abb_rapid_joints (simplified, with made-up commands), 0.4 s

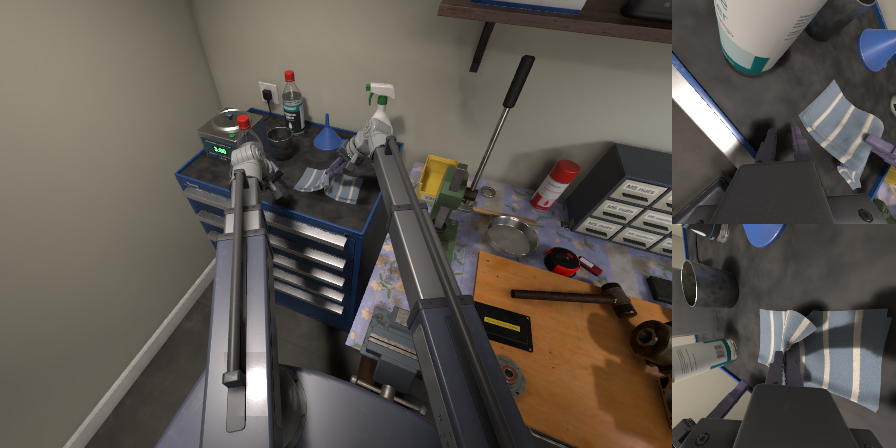R joints -28 182 182 33 -73 24, 725 339 111, 1 60 -80, 0 -80 -60, 3. L joints 33 49 74 17 -65 25, 607 457 94, 50 1 -87, 76 -48 43, 20. Torso joints 612. Camera 32 31 758, 59 24 -77, 38 -92 0
T_ROB_R: MoveAbsJ [-28.5,182.3,182.3,33.3,-72.7,23.6], v10, fine, tool0;
T_ROB_R: g_MoveTo 3.4;
T_ROB_L: MoveAbsJ [33.0,48.9,73.8,17.0,-65.2,24.7], v10, fine, tool0;
T_ROB_L: g_MoveTo 20.0;
Set_torso [611.8];

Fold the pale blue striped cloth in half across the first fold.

T_ROB_R: MoveAbsJ [-27.0,176.8,176.8,50.1,-68.0,17.0], v200, fine, tool0;
T_ROB_R: g_MoveTo 5.2;
